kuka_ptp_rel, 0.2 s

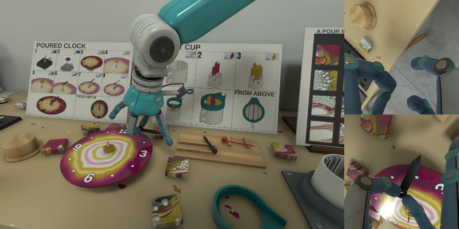R joints 86 50 -103 106 66 -52 -42, 490 -178 939, 32 7 -95, -58 80 -14, 8, tips 0 -11 111, 82 0 119, 0 11 111, -78 0 121. L joints 36 37 -31 120 35 -98 87, 481 203 1006, 50 -9 -86, -74 -57 -36, 32, tips 0 26 122, 19 0 91, 0 -20 123, -19 0 91. Torso joints 535. Base. Head -34 27. Camera 153 -51 1159, 74 -49 -45, -55 -83 0

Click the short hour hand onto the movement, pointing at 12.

R: PTP_REL {A1 3.41, A2 -2.68, A3 -2.61, A4 -1.10, A5 2.60, A6 1.70, A7 -15.12}
R: GRIP(0.0)
L: PTP_REL {A1 0.26, A2 0.00, A3 0.15, A4 0.07, A5 0.23, A6 -0.32, A7 0.04}
L: GRIP(32.0)
SET_torso({t1 -2.3})
